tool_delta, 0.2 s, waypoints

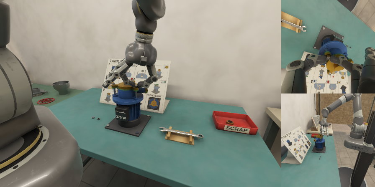R -22 170 525, -18 97 19, -98 -17 -4, 8, tips 0 -17 157, 30 116 164, 0 15 160, -30 116 164. Camera 371, -1 36 93, 100 2 0

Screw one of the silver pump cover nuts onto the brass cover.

R499500500500500550492t500504498i500494504m500492496r500492505
